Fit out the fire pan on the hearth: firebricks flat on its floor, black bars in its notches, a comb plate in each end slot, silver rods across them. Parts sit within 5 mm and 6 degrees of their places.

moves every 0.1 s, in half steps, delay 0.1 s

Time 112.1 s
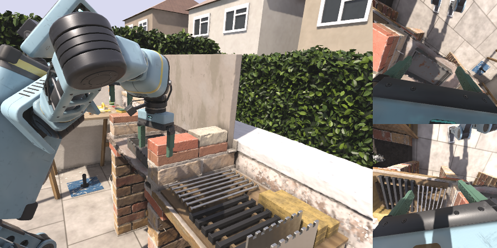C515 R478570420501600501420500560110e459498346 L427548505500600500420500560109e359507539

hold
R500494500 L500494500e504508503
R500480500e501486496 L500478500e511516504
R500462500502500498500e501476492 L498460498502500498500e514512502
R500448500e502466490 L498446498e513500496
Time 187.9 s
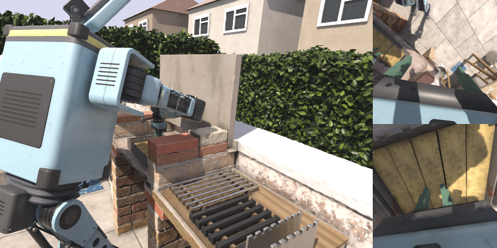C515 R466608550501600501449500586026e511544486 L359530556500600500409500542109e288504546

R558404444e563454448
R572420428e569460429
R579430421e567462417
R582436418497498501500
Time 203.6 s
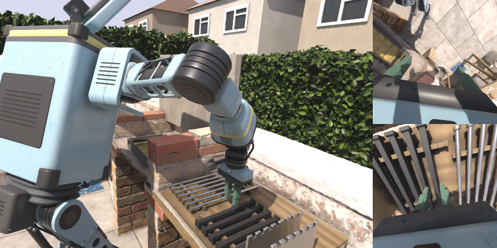C515 R542610413501600499447501585025e507506365 L359530556500600500409500542109e288504546

hold
hold
R502512501502502501500
R502524501
R500530500502502501500
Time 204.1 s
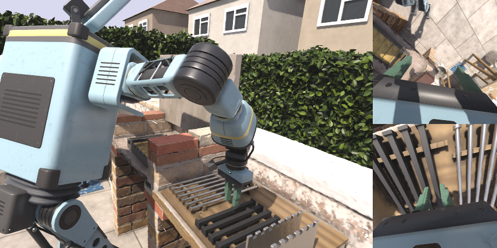C515 R542612413500600499448501585025e507506366 L359530556500600500409500542109e288504546

R500530500e512516507
R500530500
R500526500
R500520500
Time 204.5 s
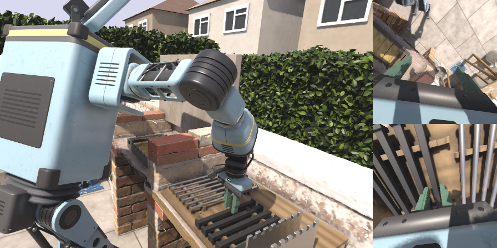C515 R542619413500600500448500586025e511509368 L359530556500600500409500542109e288504546

R500512500
R500506500
hold
hold
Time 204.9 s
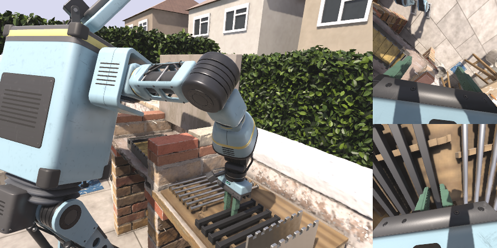C515 R542621413500600500448500586025e512510369 L359530556500600500409500542109e288504546

R500500500500500500474
hold
hold
hold
hold
